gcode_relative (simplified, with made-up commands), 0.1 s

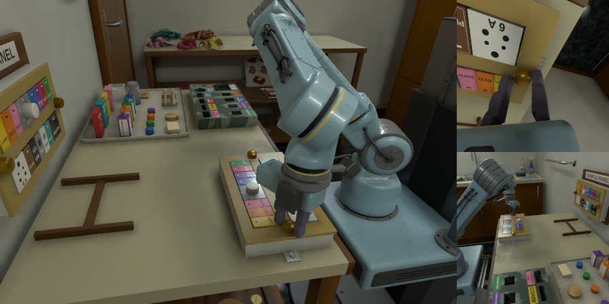R 395 262 53, 0 0 -100, -51 86 0, 29. Camera 576 600 388, -17 -86 -48, -98 19 2

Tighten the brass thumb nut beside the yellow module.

G91 G1 X-0.9 Y-1.5 Z0.7 A0.2 B0.2 C11.0 S28.9
